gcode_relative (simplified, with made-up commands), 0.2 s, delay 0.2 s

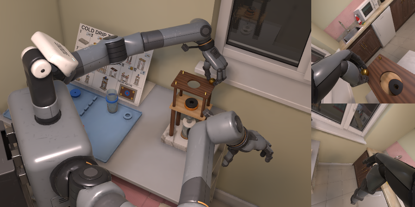R 544 -224 1337, 0 0 -100, 100 0 0, 96, tips 17 -13 122, 29 106 123, 6 107 125, -18 107 121. L 734 256 1160, 0 0 -100, -45 89 0, 17, tips 16 -30 124, 25 -65 125, 6 -61 125, -13 -42 57. Base. Camera -14 -780 2315, 30 62 -72, 91 -40 3

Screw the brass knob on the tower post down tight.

T2 G91 G1 X-1.2 Y0.0 Z-0.2 A0.2 B-0.3 C18.3 S23.3
T2 M100 (thumb) -0.4 1.8 0.1
T2 M100 (index) 0.0 -1.5 0.2
T2 M100 (middle) 0.0 -1.8 0.4
